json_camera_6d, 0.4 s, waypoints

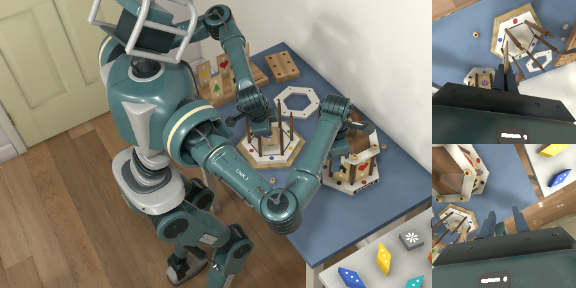R 320 49 1481, 12 66 74, 14 73 -67, 36. L 160 -42 1654, 31 38 87, -2 -91 41, 4. Base. Camera 1413, -12 -66 -74
{"right": {"position": [0.320, 0.049, 1.481], "rotation": [0.983, -0.182, 0.002, 0.136, 0.731, -0.669], "gripper": 0.036}, "left": {"position": [0.160, -0.042, 1.654], "rotation": [-0.949, 0.149, 0.278, -0.022, -0.911, 0.411], "gripper": 0.004}, "base": [0.000, 0.000, 0.000]}

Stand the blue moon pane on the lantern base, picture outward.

{"right": {"position": [0.320, 0.049, 1.482], "rotation": [0.983, -0.182, 0.002, 0.136, 0.731, -0.669], "gripper": 0.036}, "left": {"position": [0.167, -0.004, 1.696], "rotation": [-0.948, 0.152, 0.279, -0.024, -0.910, 0.413], "gripper": 0.000}, "base": [0.000, 0.000, 0.000]}
